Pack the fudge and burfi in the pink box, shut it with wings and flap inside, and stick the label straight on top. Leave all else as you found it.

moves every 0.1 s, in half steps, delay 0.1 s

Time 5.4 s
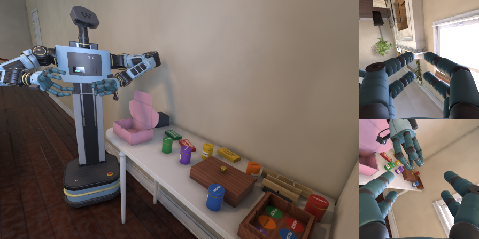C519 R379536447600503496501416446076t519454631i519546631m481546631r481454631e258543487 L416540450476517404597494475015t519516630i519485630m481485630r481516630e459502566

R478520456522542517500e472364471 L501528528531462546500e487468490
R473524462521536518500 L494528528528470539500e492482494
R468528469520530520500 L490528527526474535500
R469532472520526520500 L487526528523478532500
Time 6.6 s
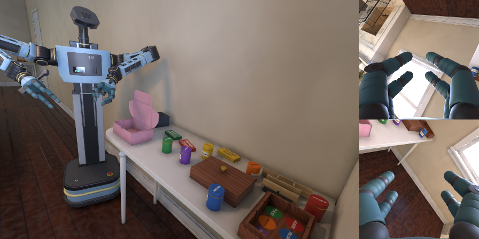C519 R367551434581543461496437423076t519454631i519546631m481546631r481454631e258494481 L411554463496551414583550526019t519518631i519482631m481482631r481518631e456493565

R453550512531520538500e505484504 L462540554539476542500
R448552519534518541500e505486504 L457540560542474541500
R440554530538518546500e505484504 L450542573548470546500
R423558542545520554500e500494503 L437548595560464553500
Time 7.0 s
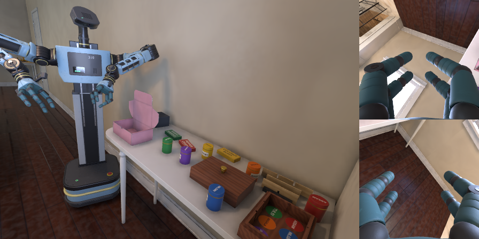C519 R359559434566563460498449414076t519454631i519546631m481546631r481454631e259491482 L406561471494566425566558547020t519518631i519482631m481482631r481518631e455491564

R408556556552520561500e492508501 L425550616573456560500
R399550565554520565500e490524497 L414548635582450561500
R398536569550516563500e488532496 L412538641585450556500
R404522565546514559500e492532494 L416524639584452548500
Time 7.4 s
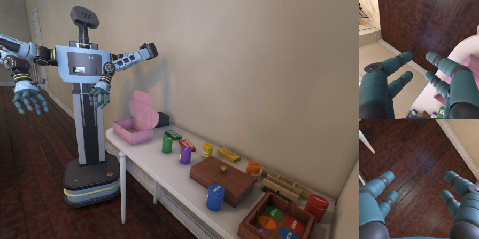C519 R343569443536590476500474403076t519454631i519546631m481546631r481454631e257493483 L393570492483588456529547583020t519518631i519482631m481482631r481518631e454489562

R414512558539512552500e498528493 L427514630578458539500
R426504549534510545500e498526493 L441504613568464529500
R439498542527508538500e500524493 L455498594557470520500
R448494533522506531500e502520494 L465494574546478515500
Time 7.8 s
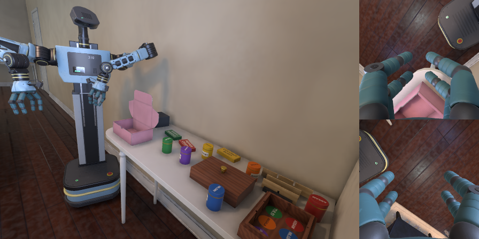C519 R331571450513599491499491400076t519454631i519546631m481546631r481454631e255496482 L383571509474595483506519598020t519518631i519482631m481482631r481518631e453489561

R461494526515506524500e501516496 L474494555534484511500
L485496534
R488498509504502508500
L498500509504498501500
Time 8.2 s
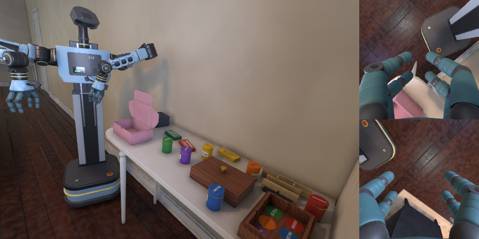C519 R325570454502600499497499400076t519454631i519546631m481546631r481454631e255499482 L379571517470595498497502600020t519518631i519482631m481482631r481518631e453490561

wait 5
R500498503 L500498503
hold
R499496504
hold
R500498503 L500500503
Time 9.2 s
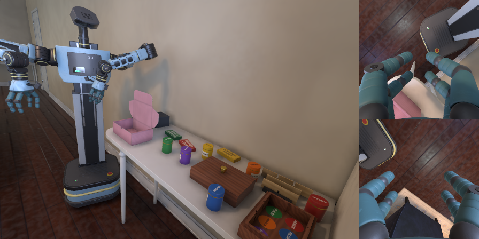C519 R325570454500600500497500400076t519454631i519546631m481546631r481454631e255499482 L379571517469595499496500600020t519518631i519482631m481482631r481518631e453490561

hold
hold
B500499501
B501497504
B503494509
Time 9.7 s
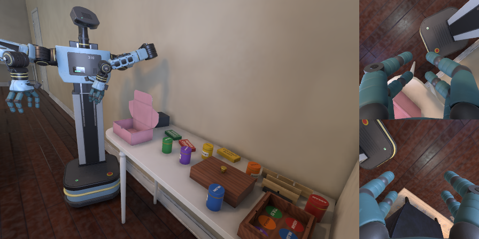C519 R325570454500600500498500400076t519454631i519546631m481546631r481454631e255499481 L379571518469595498496500600020t519518631i519482631m481482631r481518631e453490561

B504491515
B506487520
B507483526
B509480531
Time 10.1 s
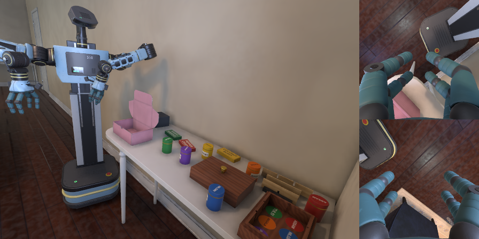C519 R328570450500600500502500400076t519454631i519546631m481546631r481454631e256499476 L379571516469595497491500600020t519518631i519482631m481482631r481518631e451490562

B510477536
B512474540
B513471545
B515468550
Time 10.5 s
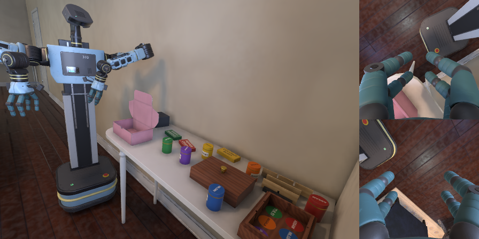C519 R336570442500600500513500401076t519454631i519546631m481546631r481454631e261499460 L379571512470595494481500598020t519518631i519482631m481482631r481518631e446490566

B516465555
B518462559
B519460563
B520458567
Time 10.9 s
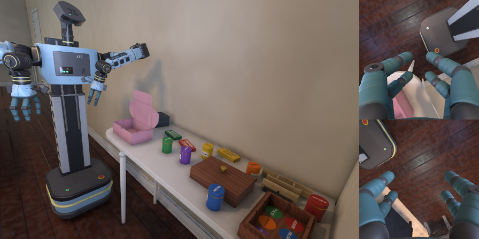C519 R348570430500600500529500404076t519454631i519546631m481546631r481454631e272499437 L380571507471595489465500594020t519518631i519482631m481482631r481518631e438490571

B521456570
B523454574
B524452577
B525450580
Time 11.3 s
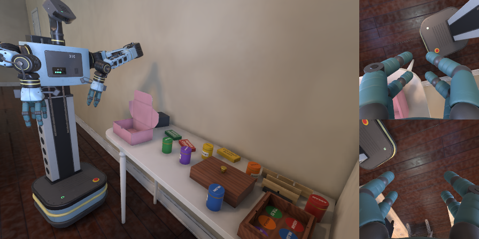C519 R368570419501600500548500412076t519454631i519546631m481546631r481454631e290499411 L383571501474595483446500584020t519518631i519482631m481482631r481518631e427490575

B525448581
B526447584
B527446586
B528445588
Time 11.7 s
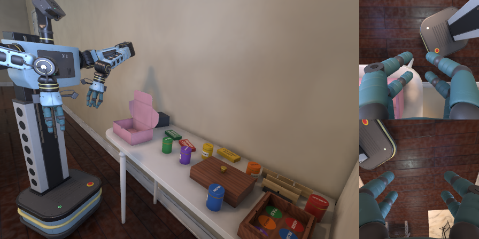C519 R392570411501600500568500426076t519454631i519546631m481546631r481454631e318499385 L387571494479595478428500569020t519518631i519482631m481482631r481518631e412490576

B528444588
B528444589
B529444590
B529443591
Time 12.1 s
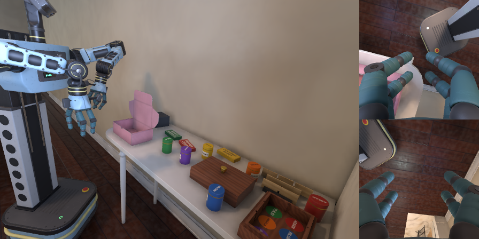C519 R419570409500600500584500446076t519454631i519546631m481546631r481454631e355499365 L393571488485595473413500549020t519518631i519482631m481482631r481518631e397490574

B529443591
B528444590
B528444589
B528445588
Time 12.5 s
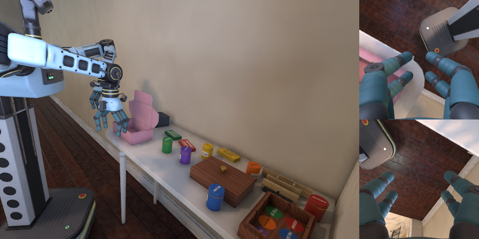C519 R447570414500600500595500470076t519454631i519546631m481546631r481454631e396499355 L401571484493595470403500524020t519518631i519482631m481482631r481518631e382490568

B527446587
B527447585
B526447583
B525449581
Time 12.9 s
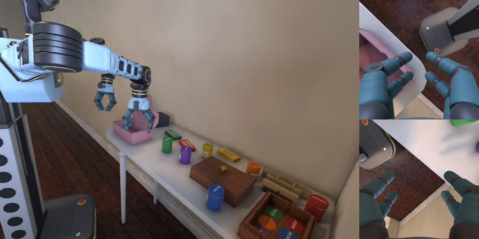C519 R471570426500600500600500495076t519454631i519546631m481546631r481454631e437499356 L409571482501595469400500499020t519518631i519482631m481482631r481518631e370490559

B524451579
B524452576
B522454572
B521456568
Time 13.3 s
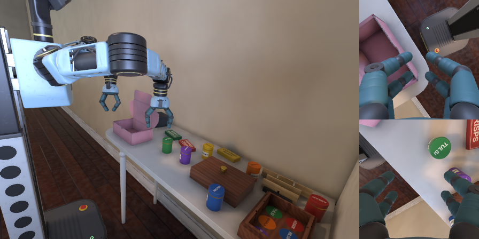C519 R489570441500600500599500517076t519454631i519546631m481546631r481454631e472499366 L417571482507595470403500477020t519518631i519482631m481482631r481518631e361490548

B520459565
B519461562
B517464558
B515466553
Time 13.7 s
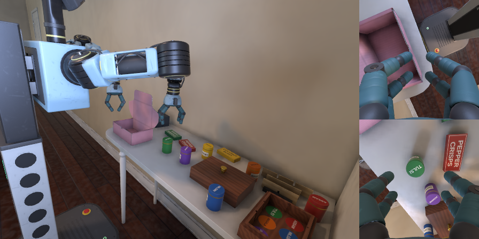C519 R502570457500600500594500535076t519454631i519546631m481546631r481454631e500499380 L423571484513595472409500459020t519518631i519482631m481482631r481518631e356490537

B514469548
B513472543
B511475539
B509479534
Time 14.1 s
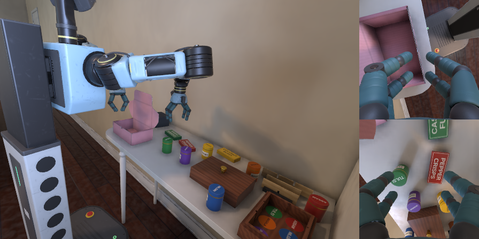C519 R509570470500600501588500548076t519454631i519546631m481546631r481454631e519499394 L428571485516595474415500447020t519518631i519482631m481482631r481518631e353490529

B508482529
B507485523
B505488518
B503492513
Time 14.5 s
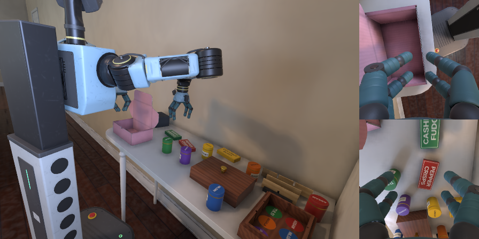C519 R512570478500600500584500555076t519454631i519546631m481546631r481454631e529499404 L430571487518595476420500440020t519518631i519482631m481482631r481518631e352490524

R497498498 B502495508
hold
hold
hold
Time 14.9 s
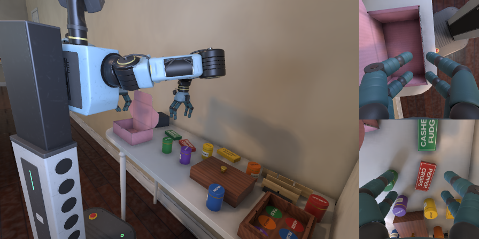C519 R513570480500600500583500556076t519454631i519546631m481546631r481454631e531499407 L430571487519595476421500439020t519518631i519482631m481482631r481518631e352490522

R492512514 L481500518495498496500
R487528530 L464500541490496490500
R480544550 L441502568482492484500
R474554565 L423504590476490479500
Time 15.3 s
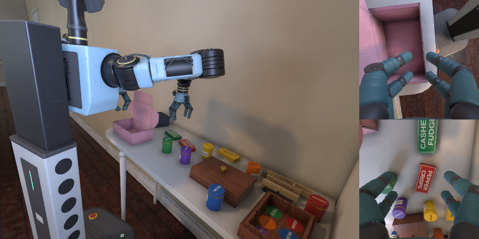C519 R512573483500600500583500556076t519454631i519546631m481546631r481454631e531499411 L427571492523593472422501437020t519518631i519482631m481482631r481518631e343494522

R472562574 L409504605472488477500
R470566577 L406504609471488476500e366566445
R473562572 L411504603474488475500
R476556562 L423504590477490478500
